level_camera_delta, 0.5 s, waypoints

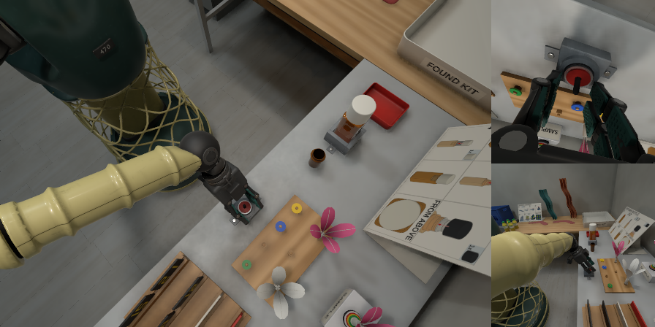R -34 725 135, 39 85 -36, 68 -1 73, 43. Camera 784, -5 94 34, 100 5 0

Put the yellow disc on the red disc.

R531486497
